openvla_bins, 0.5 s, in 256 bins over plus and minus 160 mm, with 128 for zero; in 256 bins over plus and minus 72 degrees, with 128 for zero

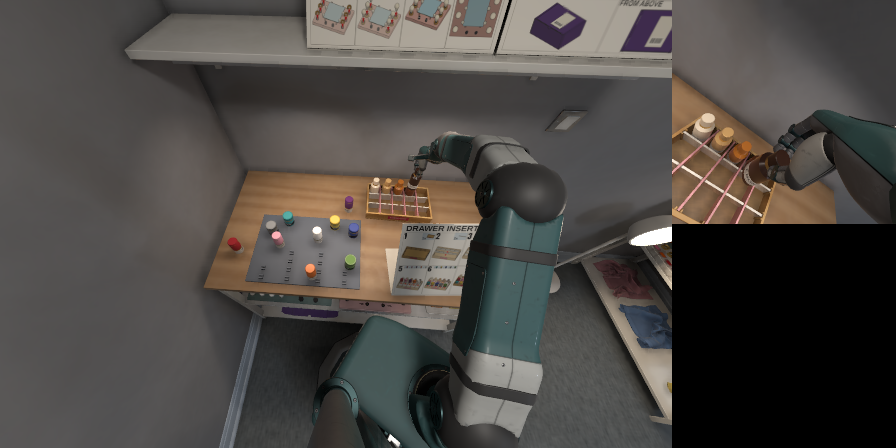R 316 -203 857, 0 53 85, 17 -83 52, 18, tips 15 30 124, 24 63 125, 6 63 125. Base. Head 35 58. Camera 850, 0 -53 -85

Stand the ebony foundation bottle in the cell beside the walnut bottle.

187 120 181 128 132 136 9 127 127 128 128 128 128 128 128 128 128 128 128 128 128
